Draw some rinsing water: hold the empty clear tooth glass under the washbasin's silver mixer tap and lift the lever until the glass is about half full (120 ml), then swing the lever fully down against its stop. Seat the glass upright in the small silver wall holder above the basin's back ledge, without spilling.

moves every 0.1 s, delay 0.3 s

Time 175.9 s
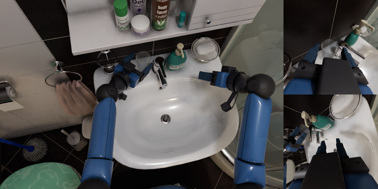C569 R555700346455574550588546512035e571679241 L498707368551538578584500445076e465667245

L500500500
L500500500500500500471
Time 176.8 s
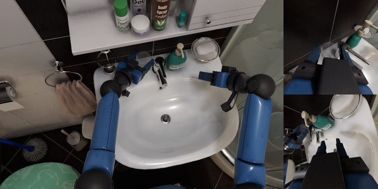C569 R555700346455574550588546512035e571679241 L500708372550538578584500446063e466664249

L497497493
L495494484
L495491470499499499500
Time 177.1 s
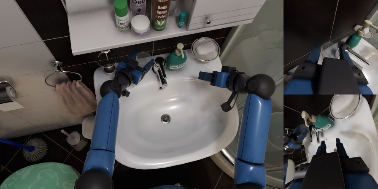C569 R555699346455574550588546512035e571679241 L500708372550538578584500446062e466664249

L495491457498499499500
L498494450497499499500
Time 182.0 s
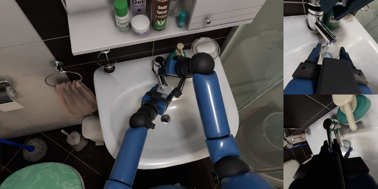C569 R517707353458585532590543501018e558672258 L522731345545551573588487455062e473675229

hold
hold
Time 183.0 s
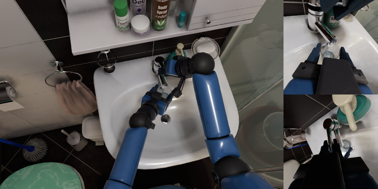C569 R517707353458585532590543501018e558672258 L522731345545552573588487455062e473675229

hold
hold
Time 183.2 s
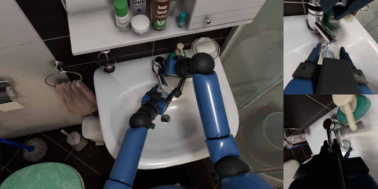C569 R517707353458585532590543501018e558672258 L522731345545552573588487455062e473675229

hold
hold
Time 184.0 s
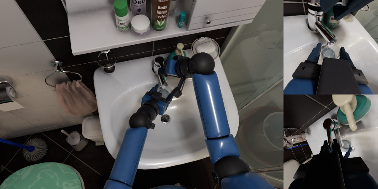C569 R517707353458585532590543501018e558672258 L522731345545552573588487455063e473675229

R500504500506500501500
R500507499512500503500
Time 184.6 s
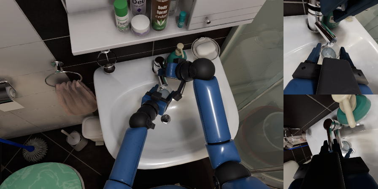C569 R517708353457581539589545505018e559675253 L522731345545551573588487455063e473675229

R500502500503500501500
hold
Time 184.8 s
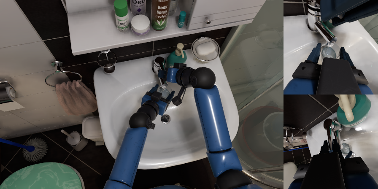C569 R517710353455576547588546510018e560677248 L522730345545552573588487455063e473675229

hold
R500502500502500500500
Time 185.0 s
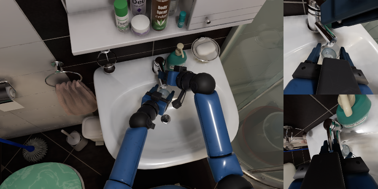C569 R517711353454573550588546512018e561678246 L522731345545552573588487455063e473675229

R500503500503500500500
hold
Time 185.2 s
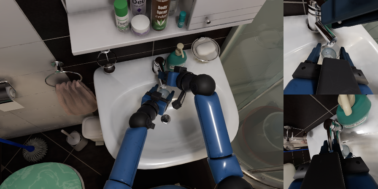C569 R517711353454573551588547512018e561678245 L521731345545552573588487455063e473675229

hold
hold
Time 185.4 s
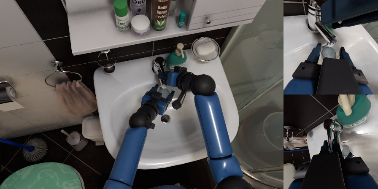C569 R517711353454572552588547513018e561678245 L521731345545552573588487455063e473675229

R500503500500500500518
R500501499 L500499499
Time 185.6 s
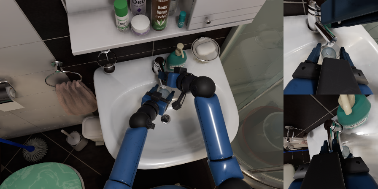C569 R517710353454571554587546514018e561678244 L522730345545551573588487455063e473675229

L501499495
R500500499 L501499488
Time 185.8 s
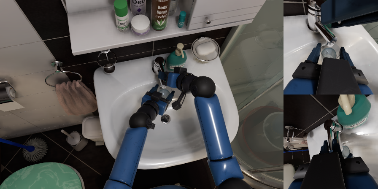C569 R517711353454571554587546514018e561678244 L522731345545551573588487455063e473675229

R503496496 L502499478
R507489491500500500540 L502496473501500500500
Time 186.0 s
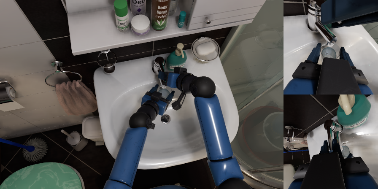C569 R517710353454571554587546514018e561679244 L521730345545552573588487455063e473675229

R516481485500500500540 L497488476503498500500
R525475482500500500540 L491480484504497501500
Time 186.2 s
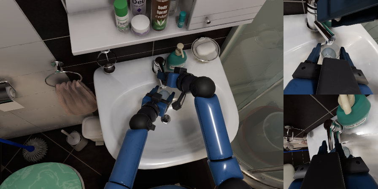C569 R517711353454571554588546514035e562679243 L522731342545552573588487455063e473676227

R534479484500500500530 L483472492505496501500
R542485490 L477466497507494502500
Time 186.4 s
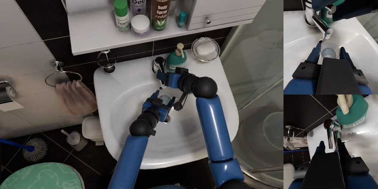C569 R519709351454571554588546514050e562679242 L522730336545552573588487455063e471679220

R545489493 L474461499508493502500
R546490493 L473459500508493502500
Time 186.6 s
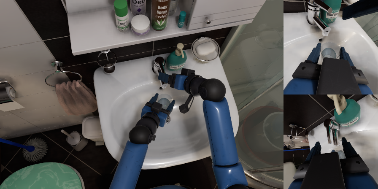C569 R524703347454571554588546514079e564680239 L520726333543550575589489456063e470680214

R545490493 L472459503507492502500
R541491494 L470460507506491502500
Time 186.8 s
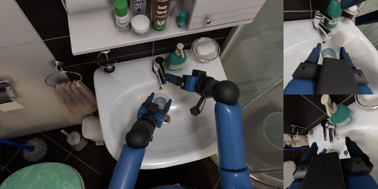C569 R533700344454571554587547514094e566681236 L515718332539546580591492460063e468681209

R531494496 L469462512504490501500
R520496498 L469464517502490500500
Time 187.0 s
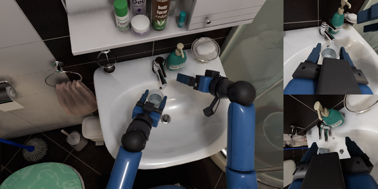C569 R543698343454571554587547514094e568681235 L509710332534542584593496464063e466682206

R509498500 L469466520501490500500
L468468521501489500500
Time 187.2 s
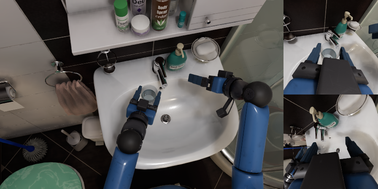C569 R553696341454571554587547514094e570681235 L503701333527539588596499471063e465682204

L468467521500489500500
L468467521500489500500
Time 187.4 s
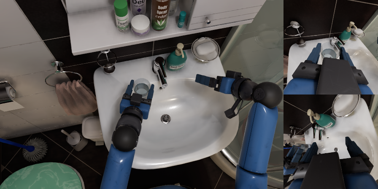C569 R557695341454571554587547514094e571681235 L496693336521538590598499478063e465682206

L470472523501490500500
L472478525501492500500
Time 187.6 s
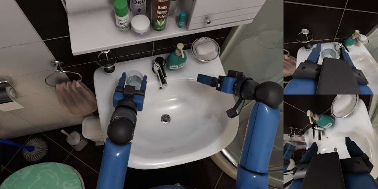C569 R558695341454571554587547514094e571681236 L489686341513537592599500486063e466681211

L474486525500495500500
L477493525500497501500
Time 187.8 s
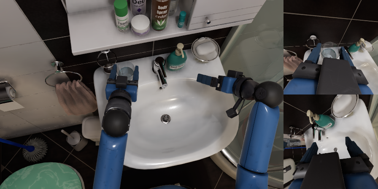C569 R558695341454571554587547514094e571681236 L481679346505538592600500494063e466680216

L479498525
R500499499 L481500524
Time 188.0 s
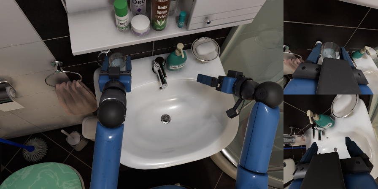C569 R558695341454571554587547514094e571681236 L475674352499537593600499501063e466678222

L486500519
L491500512
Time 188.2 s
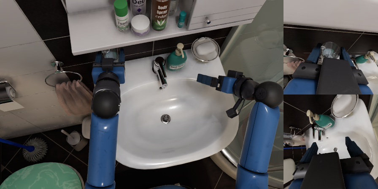C569 R558695341454571554587546514094e571681236 L470672357497537593600500503063e465676228

L496500505
hold
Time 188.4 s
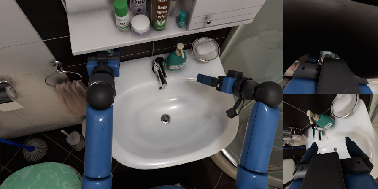C569 R558694341454571554587546514094e571681236 L465673363497537593600500503063e464674232

hold
hold
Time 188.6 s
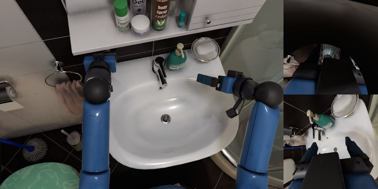C569 R558694341454571554587546514094e571681236 L463673366497537593600500503063e463673235

hold
L501504499
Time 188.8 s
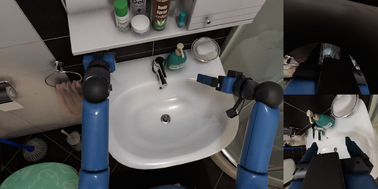C569 R558694341454571554587546514094e571681236 L463673367497537593600500503063e463673235

L501510499
L501518499
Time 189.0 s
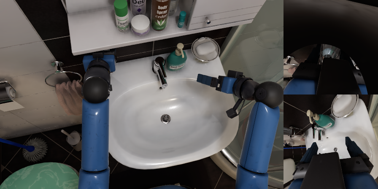C569 R558694341454571554587546514094e571681236 L463673367497537593600500503063e463673235

L501524499
L500528499
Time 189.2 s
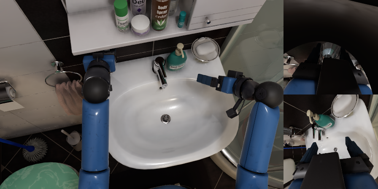C569 R558694341454571554587546514094e571681236 L463674367497537593600500503063e463673235

L500528500
L500525499
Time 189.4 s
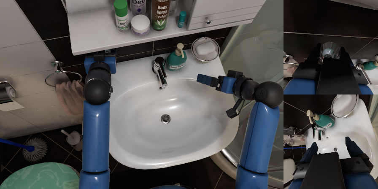C569 R558694341454571554587546514094e571681236 L463678366497537593600500503063e463673234

L500520499
L500514499
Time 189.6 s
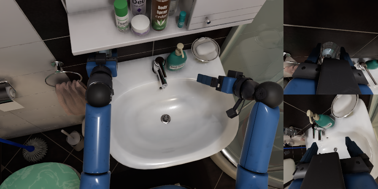C569 R558694341454571554587546514094e571681236 L463684366497537593600500503063e463674233

L500508499
L500505499
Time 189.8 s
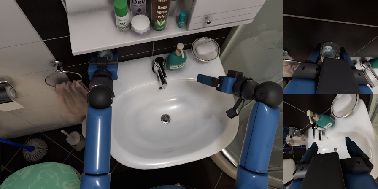C569 R558694341454571554587546514094e571681236 L463690366497537593600500503063e463674232

L500504500
L500502500
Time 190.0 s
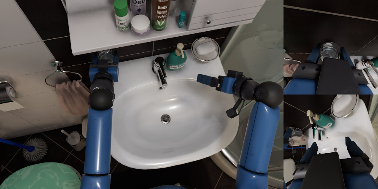C569 R558694341454571554587546514094e571681236 L463693366497537593600500503063e463674232

hold
hold
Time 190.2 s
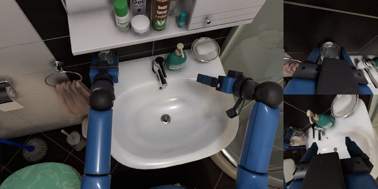C569 R558694341454571554587546514094e571681236 L463695366497537593600500503063e463674232

L500501500499500500531
hold
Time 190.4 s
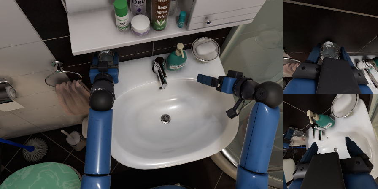C569 R558694341454571554587546514094e571681236 L463695366497537593600500503063e463674232

L500500500
L500499499
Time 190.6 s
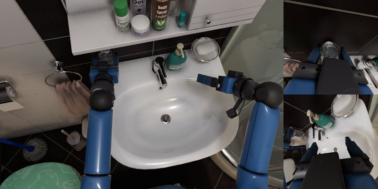C569 R558694341454571554587546514094e571681236 L463695366497537593600500503063e463674232

L501496492
L501493483
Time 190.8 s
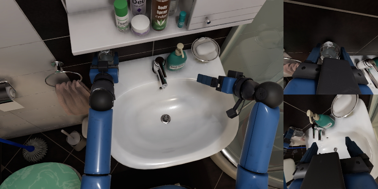C569 R558694341454571554587547514094e571681236 L463695366497537593600500503071e463674232

L501488473
L502485464
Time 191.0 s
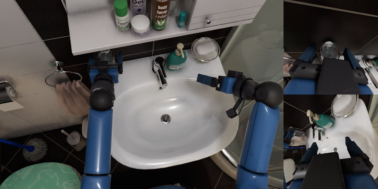C569 R558694341454571554587547514094e571681236 L463695366497537593600500503094e463674232

L502485457
L502485453
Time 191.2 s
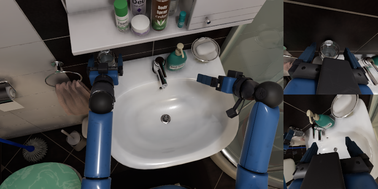C569 R558695341454571554587547514094e571681236 L463694363497538593600500503094e463676228

L502485453
L502487455
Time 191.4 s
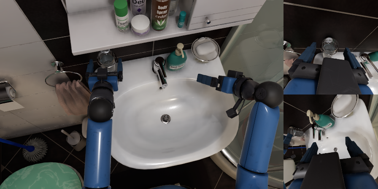C569 R558694341454571554587547514094e571681236 L464691355497538593600500503094e463679221

R500500500 L502490465
L501493478
